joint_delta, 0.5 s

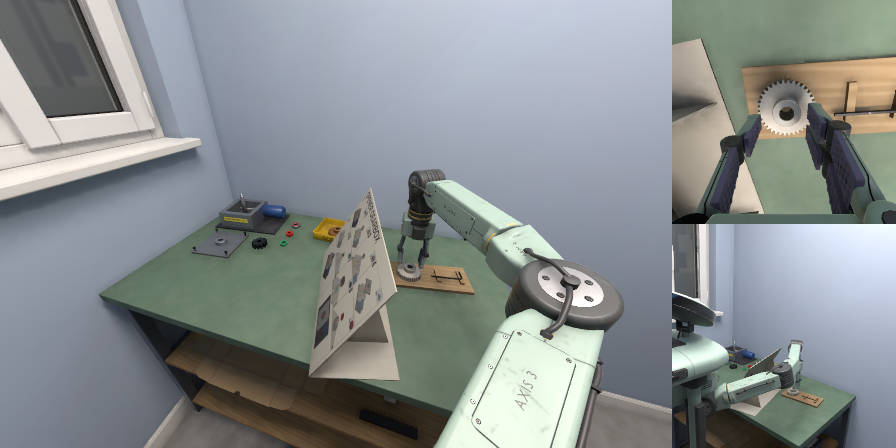R joints 38 104 -91 69 -76 94 27, 845 -26 77, 0 0 -100, 9 -100 0, 50. Torso joints 602. Base. Camera 242 27 536, 82 26 -51, 30 -95 0

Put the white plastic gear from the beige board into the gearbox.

R508481488515486475508460 B500500500
